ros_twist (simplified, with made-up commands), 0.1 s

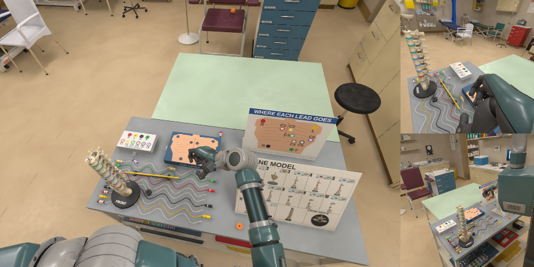R 351 -335 285, -8 52 -85, 96 28 8, 24, tips 17 20 106, 16 73 108, 6 44 74, -10 40 66, -21 39 60. Base. Camera 20 -324 969, 57 -8 -82, -20 -98 -5

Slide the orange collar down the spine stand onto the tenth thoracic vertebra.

twist: {linear: {x: -0.167, y: -0.123, z: -0.169}, angular: {x: 0.08, y: -0.05, z: -0.67}}
gripper: {position: 0.024}
thumb: {thumb_x: 0.000, thumb_y: 0.000, thumb_z: 0.000}
index: {index_x: 0.000, index_y: 0.000, index_z: 0.000}
middle: {middle_x: 0.000, middle_y: 0.000, middle_z: 0.000}
ring: {ring_x: 0.000, ring_y: 0.000, ring_z: 0.000}
little: {little_x: 0.000, little_y: 0.000, little_z: 0.000}
cmd_vel: {linear: {x: 0.000, y: 0.000}, angular: {z: 0.00}}
